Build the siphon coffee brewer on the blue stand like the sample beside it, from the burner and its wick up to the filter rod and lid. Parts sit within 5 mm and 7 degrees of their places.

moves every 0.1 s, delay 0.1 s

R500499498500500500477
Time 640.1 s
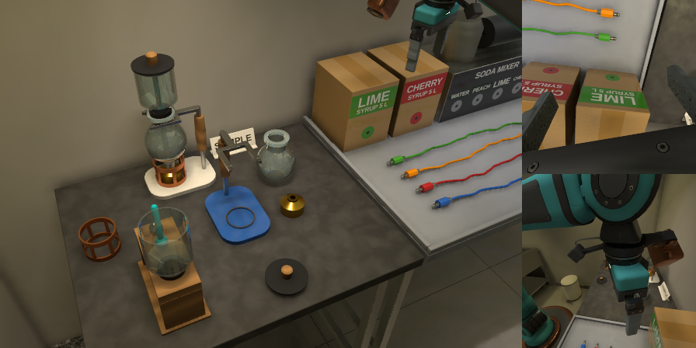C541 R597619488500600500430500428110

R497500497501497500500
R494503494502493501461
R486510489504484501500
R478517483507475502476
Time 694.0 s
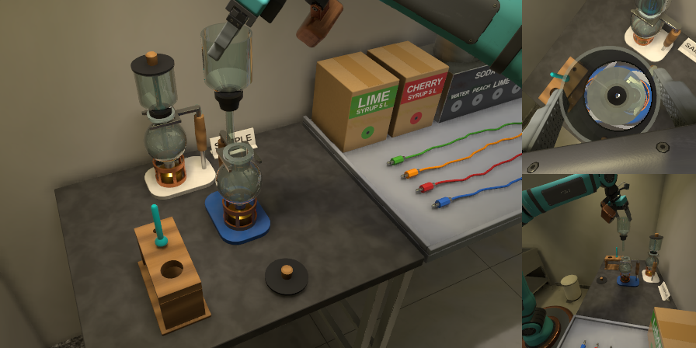C541 R489582433448584514527500596085

R507523511
R504518504500501500500
R502512501
R501506500
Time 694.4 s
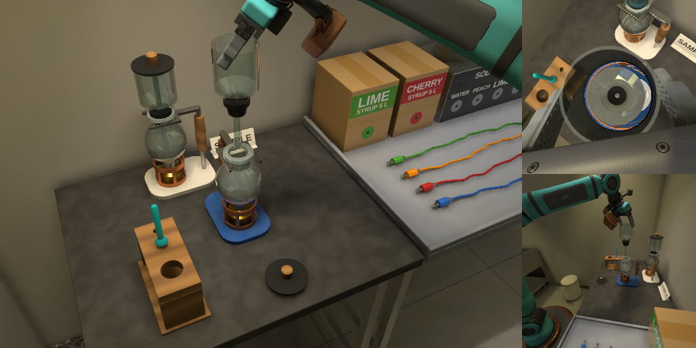C541 R491590438448584515529500596085

R501503499
hold
hold
hold
hold
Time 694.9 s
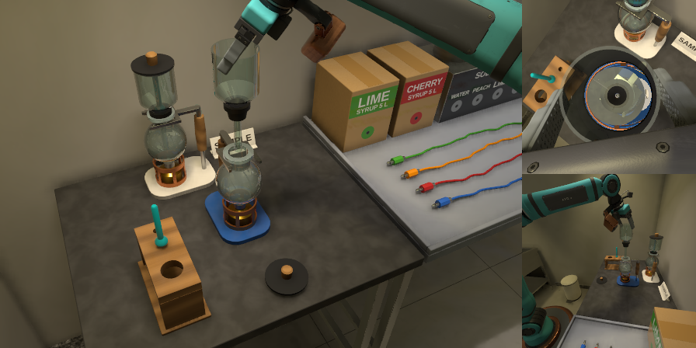C541 R491591438448584515529500596085

hold
R501498499
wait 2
R501502499
R501506499501500500500
R501514499
R501522499
R501530499500500499500
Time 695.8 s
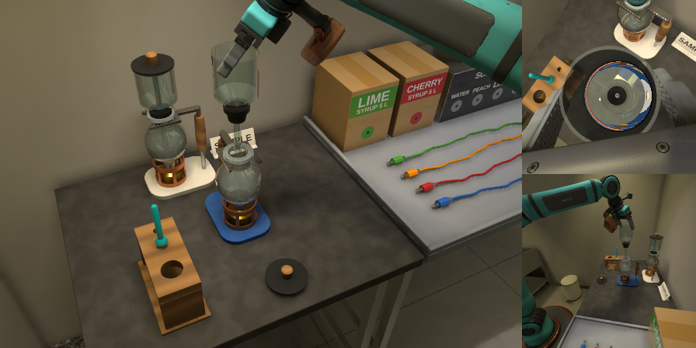C541 R491593438448584516529500596085

R501533499
R501533499
R501531499
R501527499
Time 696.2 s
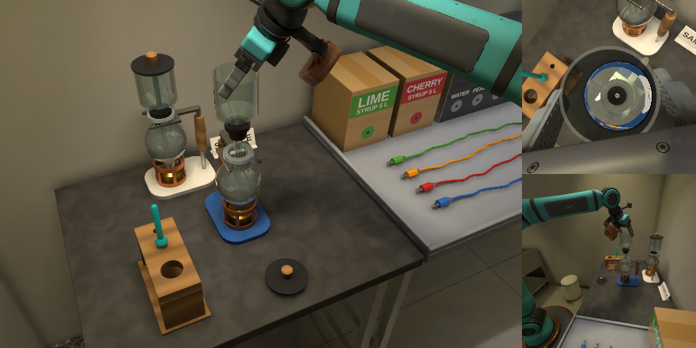C541 R491605437449584516529499596085

R501524499
R502519499
R502516499
R502512500
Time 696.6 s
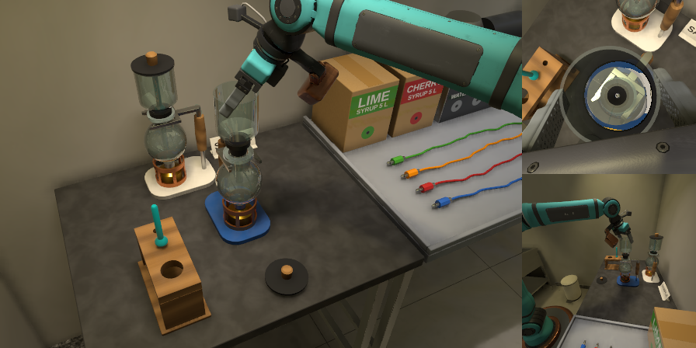C541 R491614437449584516529499596085

R501510500
R501506500
R501503499
hold
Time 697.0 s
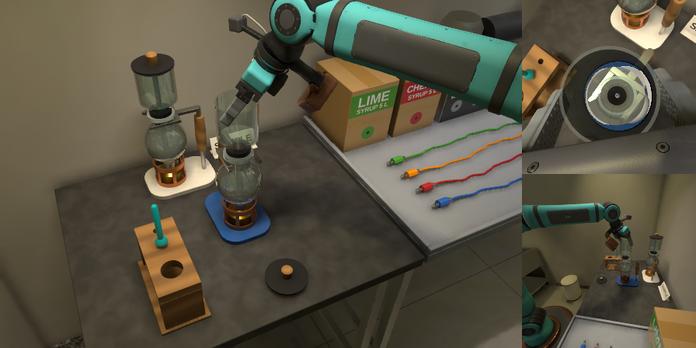C541 R491618438449584516529499596085

R501499499
hold
hold
R501499500500500500521
hold
